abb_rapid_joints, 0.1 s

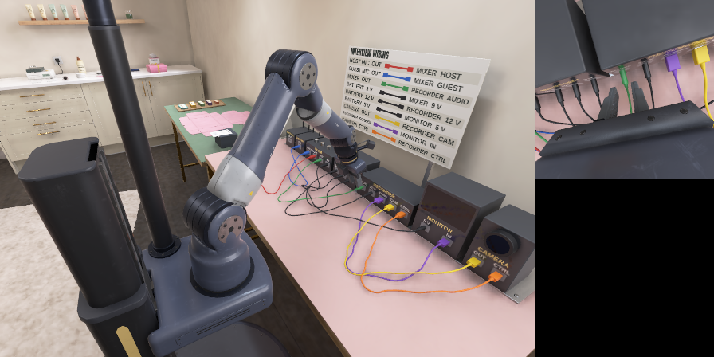R joints -17 46 80 -13 30 27, 633 146 903, 43 1 -90, 1 -100 -1, 26. Torso joints 495. Base. Camera -44 -482 1429, 38 77 -51, 89 -45 -1
MoveAbsJ [-16.8,45.9,79.6,-13.4,30.4,26.7], vmax, fine, tool0;
g_MoveTo 25.6;
Set_torso [494.6];
Set_base [0.0,0.0,0.0];

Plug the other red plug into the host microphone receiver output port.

MoveAbsJ [-18.0,39.1,85.9,-14.1,31.3,28.3], vmax, fine, tool0;
Set_base [0.1,0.0,0.0];
